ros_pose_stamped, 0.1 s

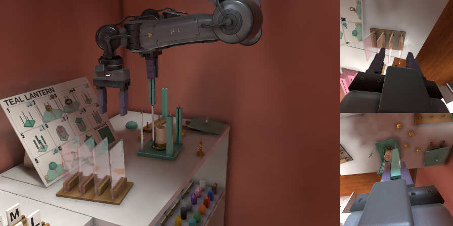R 306 -35 288, -5 -1 -100, 27 -96 0, 23. L 201 290 245, 0 0 -100, -96 -28 0, 56. Base. Camera -463 950 522, 55 -78 -30, -82 -57 0
right_pose: {position: {x: 0.3060, y: -0.0351, z: 0.2879}, orientation: {x: 0.991, y: 0.134, z: -0.023, w: 0.004}}
right_gripper: {position: 0.0234}
left_pose: {position: {x: 0.2005, y: 0.2898, z: 0.2451}, orientation: {x: 0.801, y: -0.599, z: 0.001, w: 0.000}}
left_gripper: {position: 0.0560}
base: {forward: 0.0000, left: 0.0000, turn_left: 0.000}

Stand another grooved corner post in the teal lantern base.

right_pose: {position: {x: 0.3060, y: -0.0351, z: 0.2769}, orientation: {x: 0.991, y: 0.134, z: -0.023, w: 0.003}}
right_gripper: {position: 0.0114}
base: {forward: 0.0000, left: 0.0001, turn_left: 0.000}
